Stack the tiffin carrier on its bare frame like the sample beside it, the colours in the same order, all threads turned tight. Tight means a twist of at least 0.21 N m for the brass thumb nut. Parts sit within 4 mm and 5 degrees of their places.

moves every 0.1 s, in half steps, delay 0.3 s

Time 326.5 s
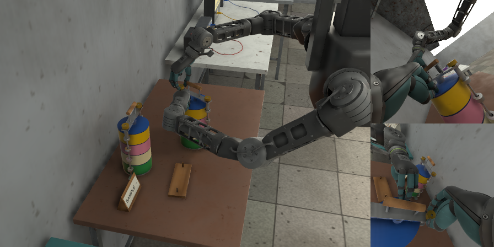C536 R497715620499600500410500457018t514530624i524563625m506565625r490543556e598667674 L503725594511573567486568428000t513453620i524451625m506446627r490459563e559702488

R504502501500518500500
R504502501500536498500
R502502500500544498500
R502502500500544500500
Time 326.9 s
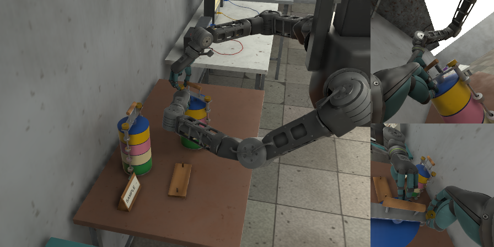C536 R497715620500600500408500461018t514531624i524563625m506564625r490543556e599667674 L503725595511573567486568428000t513454620i524451625m506446627r490459563e559702488

R504502501500538500500
R504502501500532500500
R504502501500528500500
R504502501500526498500e489498496
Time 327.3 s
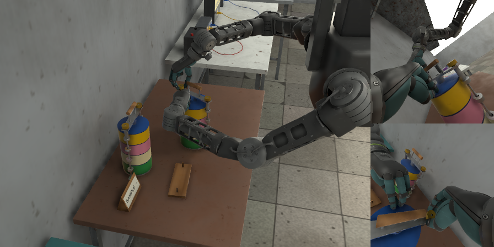C536 R497715620500600500400500490018t514531624i524563625m506564625r490543556e598668673 L503725594511573567486568428000t513453620i524451625m506446627r490459563e559702488

R504502501500526498500
R504502501500524498500
R504502501500516500500
Rt507525490i497487496
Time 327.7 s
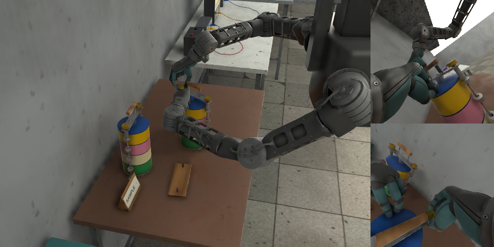C536 R497715620500600500400500509018t514531624i524563625m506564625r490543556e596668672 L503725595511573567486568428000t513453620i524451625m506446627r490459563e559702488

hold
hold
R502502502500494498500t504513496i498493498m500493497
R502502502500484498500t499500500i500500499m500499500
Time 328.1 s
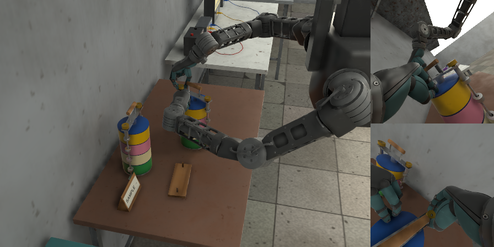C536 R497715620499600500401499516018t514531624i524563625m506564625r490543556e595669672 L503725594511573567486568428000t513453620i524451625m506446627r490459563e559702488

R504502503500456498500t500498500i500502500m500502500e514482511
R504502501500428498500t500497500i500504500m500505500
R504502501500414500500i500504500
R504502499500414502500i500502500m500502500
